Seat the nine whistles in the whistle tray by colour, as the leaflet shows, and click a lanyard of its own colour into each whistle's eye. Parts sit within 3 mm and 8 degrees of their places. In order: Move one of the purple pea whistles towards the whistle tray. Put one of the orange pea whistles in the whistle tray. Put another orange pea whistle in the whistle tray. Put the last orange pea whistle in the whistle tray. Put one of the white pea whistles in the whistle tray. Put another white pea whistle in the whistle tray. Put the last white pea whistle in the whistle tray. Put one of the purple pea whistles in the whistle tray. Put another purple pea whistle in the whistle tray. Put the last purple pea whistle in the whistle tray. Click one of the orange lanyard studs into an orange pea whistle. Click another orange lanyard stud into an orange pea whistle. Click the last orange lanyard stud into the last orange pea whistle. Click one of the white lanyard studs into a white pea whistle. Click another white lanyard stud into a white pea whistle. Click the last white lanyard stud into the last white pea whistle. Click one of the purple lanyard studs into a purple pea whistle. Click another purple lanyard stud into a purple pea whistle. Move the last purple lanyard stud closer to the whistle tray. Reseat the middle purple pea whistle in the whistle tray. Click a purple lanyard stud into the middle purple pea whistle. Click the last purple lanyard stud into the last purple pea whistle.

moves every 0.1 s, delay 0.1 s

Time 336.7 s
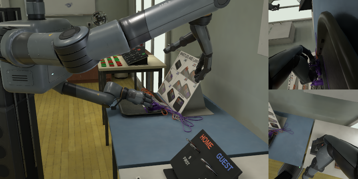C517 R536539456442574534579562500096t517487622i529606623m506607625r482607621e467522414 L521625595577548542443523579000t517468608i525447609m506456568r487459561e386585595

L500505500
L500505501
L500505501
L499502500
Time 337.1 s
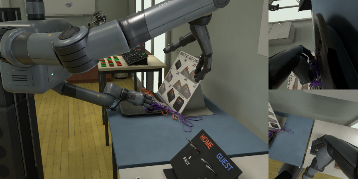C517 R536539456442574534579561500096t517487622i529606623m506607625r482607621e467522414 L520627595577548542443523579000t517468607i525447609m506456568r487459561e386586594

L498502500
hold
L500500501t502496499i500504498
L500498501m500500499r500499499
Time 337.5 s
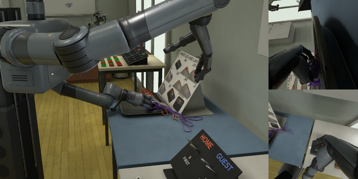C517 R536539456442574534579562500096t517487622i529606623m506607625r482607621e467522414 L520627595577548542443523579000t516468607i525446609m506456568r487459561e385586593

L501496500t501495499
Lt501496499
L500499500t501497499i500503499
Lt501497499m500500501r500501501
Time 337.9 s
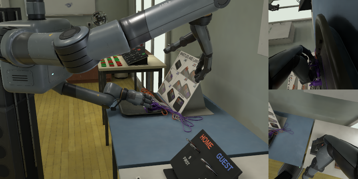C517 R537539456442574534579562500096t517487622i529606623m506607625r482607621e467522414 L520626595577548542443523579000t517467608i525446609m506456567r487458560e385586594

hold
hold
L499496500
L499490500
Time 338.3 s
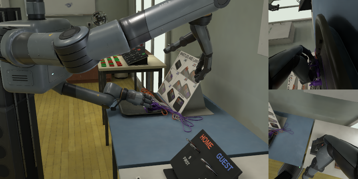C517 R537539456442574534579562500096t517487622i529606623m506607625r482607621e467522414 L520626595577548542443523579000t517468608i524447609m506456568r487459561e385586594

L500481500
L501472499500500501500
L506462494498501506500
L512455488495503511500e526464568
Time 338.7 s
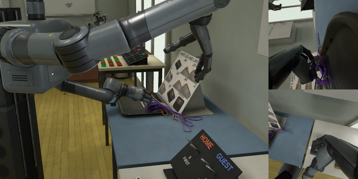C517 R536539456442574534579562500096t517487622i529606623m506607625r482607621e467522414 L520618595577549542443523579000t517468608i524446609m506456568r487459561e384582600

L518459482493505516500e546455574
L521468477492506520500e563448568
L521475472491505522500e571442555
L517481468491505523500e572440537
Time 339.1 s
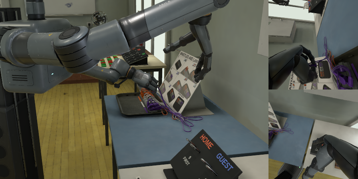C517 R536539456442574534579561500096t517487622i529606623m506607625r482607621e467522414 L528602588566568532443518580000t517468608i524447609m506456568r487459561e403564629

L511488464490505524500e567442522
L504496463490504525500t501496499i500504498e560452509
L499503464490503525500t501496498m500500499r500499499e552470499
L496508465489503526500t501495498i500505497m500500498r500499498e543490494
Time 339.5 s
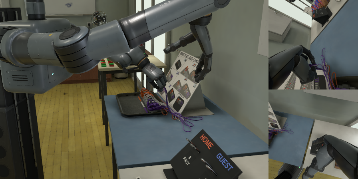C517 R537539456442574534579562500096t517487622i529606623m506607625r482607621e467522414 L532597574543588518443511582000t517468608i524447609m506456568r487459561e433541640

L493516464487502528500
L491525463486502531500m500500498
L489539471487502532500r500500499
L487550481487501531500
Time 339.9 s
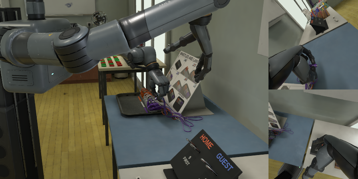C517 R536539456442574534579561500096t517487622i529606623m506607625r482607621e467522414 L529603558504600501443501582000t517468608i524447609m506456566r487458559e450544636

L487554490488500526500
L490549496491500519500
L494538499496500510500
L498526500499500503500
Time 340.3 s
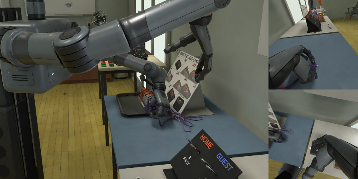C517 R537539456442574534579562500096t517487622i529606623m506607625r482607621e467522414 L522626550460590483446492584000t517468608i524447609m506456565r487458558e457560627

L499516500
L500509500t501496498i500504498
L500504500i500503498m500500502r500500501
Lr500500502
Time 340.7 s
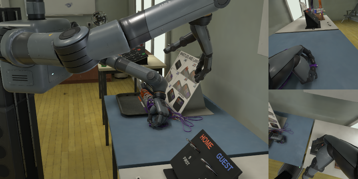C517 R537539456442574534579562500096t517487622i529606623m506607625r482607621e467522414 L521634550457588482447491584000t517468608i524447609m506456565r487458558e458565624

Lm500500502
Lm500500502r500501502
Li500504498m500500501
Lt501495498r500501500
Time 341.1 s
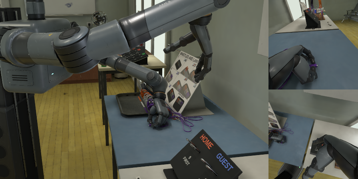C517 R536539456442574534579562500096t517487622i529606623m506607625r482607621e467522414 L521635550457589482446491584000t517468608i524447609m506456568r487459560e458565624

Lt501495499m500500499r500500499
Lt500501504i500496505m500500501r500500501
Lt500514513i502477514m500500504r500500504
Lt500528515i503466515m500500506r500500506
Lt499532513i503462511m500500506r500501505
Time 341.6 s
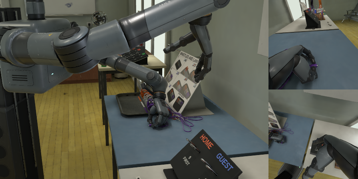C517 R536539456442574534579562500096t517487622i529606623m506607625r482607621e467522414 L521634550458589482446492584002t518468611i525443614m506456569r487459562e458564624

Lt498533506i503462505
L497511502t497526500i503464501
L498508500t499511499i504462498
L498503500t500498500i504466495
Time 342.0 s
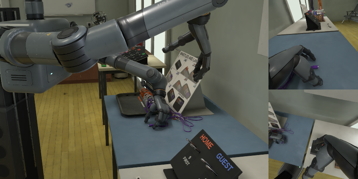C517 R536539456442574534579561500096t517487622i529606623m506607625r482607621e467522414 L521631550458589480446494584049t517504624i526421625m506456575r487460566e457564625

L499490499503498501500t500492501i502481494
L501472503502494499500t500493500i500499499
L501461515502485496500i499514504
L500459527502475494500i498518505
